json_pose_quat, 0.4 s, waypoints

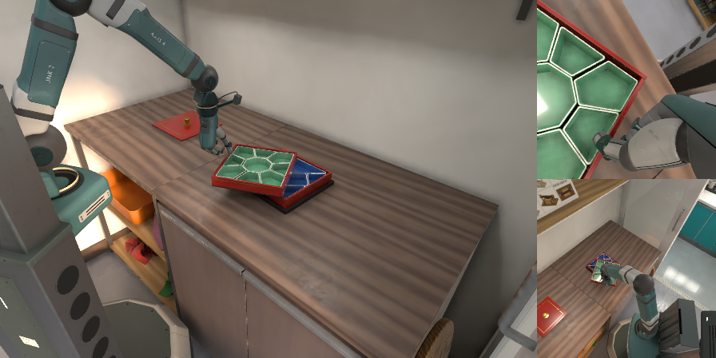R 409 -300 112, 59 -12 -80, -78 16 -60, 0, tips 48 46 118, 20 43 117, 5 40 64. Base. Camera -480 -671 640, 81 20 -56, 24 -97 1
{"arm": {"position": [0.409, -0.300, 0.112], "rotation": [0.201, -0.601, 0.734, -0.244], "gripper": 0.000, "thumb": [0.048, 0.046, 0.118], "index": [0.020, 0.043, 0.117], "middle": [0.005, 0.040, 0.064]}, "base": [0.000, 0.000, 0.000]}

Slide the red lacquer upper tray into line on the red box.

{"arm": {"position": [0.407, -0.300, 0.101], "rotation": [0.200, -0.601, 0.734, -0.244], "thumb": [0.048, 0.045, 0.118], "index": [0.020, 0.046, 0.120], "middle": [0.006, 0.040, 0.064]}}
